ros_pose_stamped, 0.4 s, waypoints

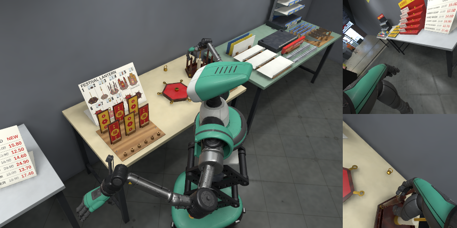R 192 -819 163, 1 0 -100, 83 -56 1, 29, tips 15 24 124, 24 69 125, 6 69 125, -10 40 66, -21 40 59. L 494 553 330, 1 0 -100, -89 -45 -1, 96, tips 15 12 123, 21 -106 124, 4 -106 125, -13 -107 122, -28 -104 102. Base. Camera 176 1015 1323, 6 -72 -69, -99 -11 3
right_pose: {position: {x: 0.1919, y: -0.8186, z: 0.1625}, orientation: {x: 0.882, y: 0.470, z: 0.003, w: 0.004}}
right_gripper: {position: 0.0295}
right_thumb: {thumb_x: 0.0151, thumb_y: 0.0245, thumb_z: 0.1244}
right_index: {index_x: 0.0241, index_y: 0.0689, index_z: 0.1251}
right_middle: {middle_x: 0.0062, middle_y: 0.0690, middle_z: 0.1255}
right_ring: {ring_x: -0.0100, ring_y: 0.0397, ring_z: 0.0655}
right_little: {little_x: -0.0212, little_y: 0.0399, little_z: 0.0588}
left_pose: {position: {x: 0.4938, y: 0.5532, z: 0.3304}, orientation: {x: -0.851, y: 0.526, z: -0.004, w: 0.003}}
left_gripper: {position: 0.0960}
left_thumb: {thumb_x: 0.0151, thumb_y: 0.0120, thumb_z: 0.1231}
left_index: {index_x: 0.0211, index_y: -0.1057, index_z: 0.1242}
left_middle: {middle_x: 0.0040, middle_y: -0.1063, middle_z: 0.1253}
left_ring: {ring_x: -0.0125, ring_y: -0.1069, ring_z: 0.1216}
left_little: {little_x: -0.0281, little_y: -0.1044, little_z: 0.1022}
base: {forward: 0.0000, left: 0.0000, turn_left: 0.000}

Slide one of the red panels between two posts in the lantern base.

right_pose: {position: {x: 0.2012, y: -0.8030, z: 0.2068}, orientation: {x: 0.882, y: 0.470, z: 0.003, w: 0.004}}
right_gripper: {position: 0.0258}
right_thumb: {thumb_x: 0.0151, thumb_y: 0.0265, thumb_z: 0.1244}
right_index: {index_x: 0.0231, index_y: 0.0689, index_z: 0.1251}
right_middle: {middle_x: 0.0062, middle_y: 0.0680, middle_z: 0.1255}
right_little: {little_x: -0.0216, little_y: 0.0389, little_z: 0.0595}
left_pose: {position: {x: 0.4939, y: 0.5533, z: 0.3304}, orientation: {x: -0.851, y: 0.526, z: -0.004, w: 0.003}}
base: {forward: 0.0000, left: 0.0001, turn_left: 0.000}
